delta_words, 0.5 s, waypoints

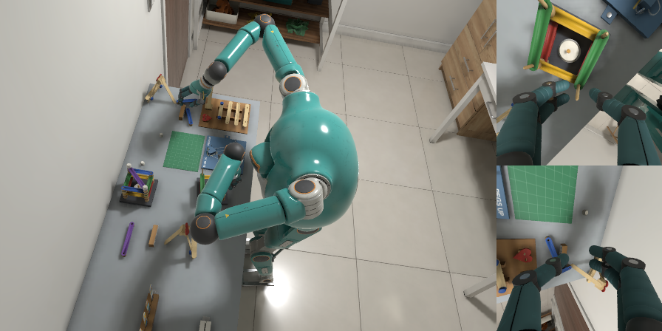R -85 1245 1172, -48 88 7, -88 -47 -12, 30, tips 0 -24 146, 12 23 147, -12 22 146. L 94 1322 809, -4 100 -1, 90 5 43, 29, tips 0 23 145, 12 -23 146, -12 -22 147. Base. Camera 1421, 11 81 57, 99 -14 0

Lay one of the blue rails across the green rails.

R right 15 down 100 away 23 tipaway 3 ccw 28 tipright 27t500499500i500500500m500500500 L left 50 up 69 near 69 tipaway 3 ccw 16 tipleft 3 open 1t500500500i500499500m500499499
